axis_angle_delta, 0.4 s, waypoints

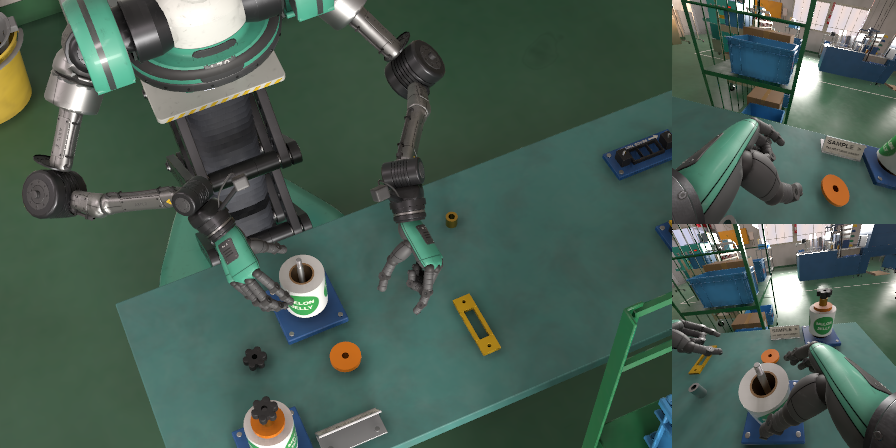R 537 -45 130, 19 64 -74, 96 -29 0, 96, tips 15 -11 123, 21 103 125, 4 103 126, -13 102 122, -28 100 105. L 665 132 123, 34 -63 -70, -88 -47 0, 42, tips 15 -8 124, 15 -86 126, 6 -44 74, -10 -40 66, -22 -39 60. Base. Camera 1584 -263 1813, -54 17 -82, 39 92 -7

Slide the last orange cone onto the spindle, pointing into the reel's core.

right position: -1.4 -4.5 2.7; rotation: -0.36 0.71 0.61 0.1; thumb: 0.0 -0.1 0.0; index: 0.0 0.2 -0.1; middle: 0.0 0.2 0.0; ring: 0.0 0.5 0.0; little: 0.0 0.5 -0.2
left position: 0.0 0.0 0.0; gripper: 4.2; thumb: 0.0 0.0 0.0; index: 0.0 -0.1 0.0; middle: 0.0 0.0 0.0; ring: 0.0 0.0 0.0; little: 0.0 0.0 0.0
base: 0.0 0.0 0.0
